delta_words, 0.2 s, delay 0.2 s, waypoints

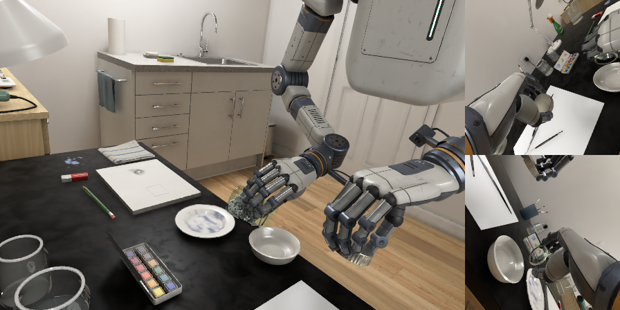R 88 315 532, -67 72 -18, -35 -52 -78, 49, tips 15 14 124, 21 76 125, 4 81 126, -12 80 121, -28 76 109. L 184 243 354, -29 95 -14, 95 30 7, 41, tips 15 -17 125, 21 -72 125, 4 -75 126, -12 -67 122, -28 -69 109. Camera 401, 4 36 93, 99 -11 0

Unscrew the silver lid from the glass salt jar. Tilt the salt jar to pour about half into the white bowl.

R right 1 down 1 away 2 tipaway 1 tipleft 1 close 14t502541488i499479495m500485497r500495499l500500500 L right 0 tipaway 0 close 16t502461488i500521494m500515496r500503499l500500500
